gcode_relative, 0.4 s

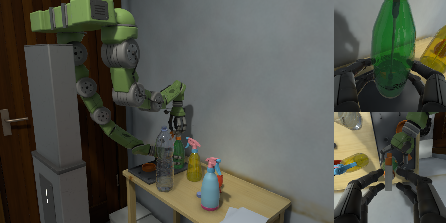R 570 -40 235, -1 1 -100, 19 98 0, 27, tips 19 -21 147, 18 21 147, -18 21 147, -18 -22 147. L 579 -41 64, 73 -61 -29, -64 -77 0, 66, tips 18 43 146, 18 -39 141, -18 -40 140, -18 44 146. Base. Camera -505 -1035 681, 69 69 -22, 71 -71 -1

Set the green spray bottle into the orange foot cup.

T1 G91 G1 X0.0 Y0.0 Z0.0 A0.0 B0.0 C0.0 S11.6
T1 M100 (thumb) 0.0 8.7 0.0
T1 M100 (index) 0.0 -8.6 -0.5
T1 M100 (middle) 0.0 -9.7 0.0
T1 M100 (ring) 0.0 7.7 0.1
T2 G91 G1 X0.0 Y0.0 Z0.0 A0.0 B0.0 C0.0 S51.7
